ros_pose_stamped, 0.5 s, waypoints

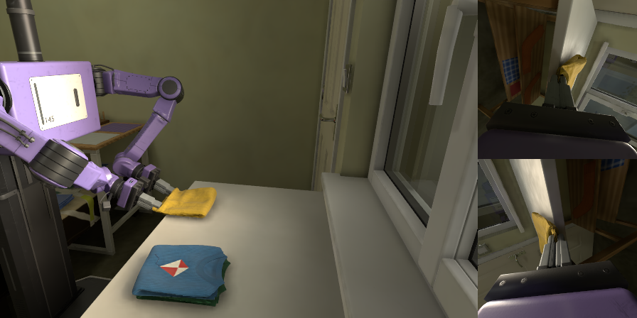R 398 25 778, 90 9 -42, -42 0 -91, 5. L 399 139 779, 90 -8 -42, 42 0 91, 4. Base. Camera 839 -786 1258, -18 93 -33, 98 20 1
right_pose: {position: {x: 0.3981, y: 0.0247, z: 0.7776}, orientation: {x: -0.613, y: 0.578, z: -0.353, w: 0.406}}
right_gripper: {position: 0.0052}
left_pose: {position: {x: 0.3991, y: 0.1387, z: 0.7787}, orientation: {x: 0.611, y: 0.581, z: 0.354, w: 0.405}}
left_gripper: {position: 0.0038}
base: {forward: 0.0000, left: 0.0000, turn_left: 0.000}

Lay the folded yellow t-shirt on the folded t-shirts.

right_pose: {position: {x: 0.3980, y: 0.0247, z: 0.7773}, orientation: {x: -0.614, y: 0.579, z: -0.352, w: 0.406}}
right_gripper: {position: 0.0028}
left_pose: {position: {x: 0.4010, y: 0.1364, z: 0.7830}, orientation: {x: 0.605, y: 0.575, z: 0.363, w: 0.413}}
left_gripper: {position: 0.0813}
